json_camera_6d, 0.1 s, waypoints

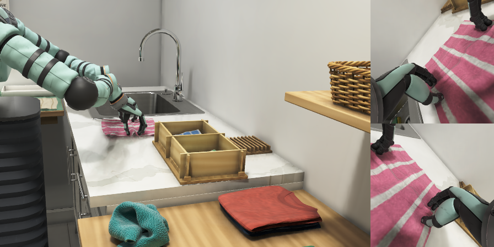R -187 31 1464, -3 96 27, 96 -5 26, 26, tips 13 19 105, 18 58 106, 3 58 105. L -233 -17 1630, -3 96 26, -97 3 -23, 28, tips 13 -18 104, 18 -59 105, 4 -59 105. Base. Camera 443, 3 -96 -27
{"right": {"position": [-0.187, 0.031, 1.464], "rotation": [-0.265, -0.270, 0.926, 0.964, -0.045, 0.262], "gripper": 0.026, "thumb": [0.013, 0.019, 0.105], "index": [0.018, 0.058, 0.106], "middle": [0.003, 0.058, 0.105]}, "left": {"position": [-0.233, -0.017, 1.630], "rotation": [0.229, 0.265, -0.937, -0.973, 0.028, -0.229], "gripper": 0.028, "thumb": [0.013, -0.018, 0.104], "index": [0.018, -0.059, 0.105], "middle": [0.004, -0.059, 0.105]}, "base": [0.000, 0.000, 0.000]}

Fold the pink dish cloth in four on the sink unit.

{"right": {"position": [-0.187, 0.033, 1.465], "rotation": [-0.265, -0.269, 0.926, 0.964, -0.046, 0.262], "gripper": 0.013, "thumb": [0.013, 0.026, 0.105], "index": [0.018, 0.050, 0.106], "middle": [0.003, 0.051, 0.105]}, "left": {"position": [-0.233, -0.016, 1.631], "rotation": [0.228, 0.265, -0.937, -0.973, 0.026, -0.230], "gripper": 0.019, "thumb": [0.013, -0.022, 0.104], "index": [0.018, -0.054, 0.105], "middle": [0.004, -0.054, 0.105]}, "base": [0.000, 0.000, 0.000]}
